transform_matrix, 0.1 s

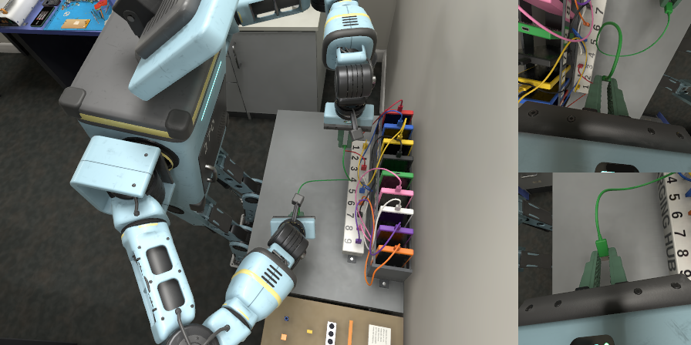R 319 -144 98, -4 61 -79, 99 12 4, 14. L 429 24 240, -1 -10 -100, -100 -2 1, 11. Base. Camera 430 -486 1025, -23 44 -87, 97 20 -16
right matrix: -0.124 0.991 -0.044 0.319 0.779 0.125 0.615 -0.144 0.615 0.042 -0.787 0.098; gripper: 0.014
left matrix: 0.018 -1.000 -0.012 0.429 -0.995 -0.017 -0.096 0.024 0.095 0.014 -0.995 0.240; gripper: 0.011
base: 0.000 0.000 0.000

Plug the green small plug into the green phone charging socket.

right matrix: -0.087 0.996 -0.034 0.338 0.714 0.086 0.695 -0.116 0.695 0.036 -0.718 0.096; gripper: 0.000
left matrix: 0.017 -1.000 -0.004 0.474 -0.966 -0.015 -0.258 0.007 0.258 0.008 -0.966 0.254; gripper: 0.000
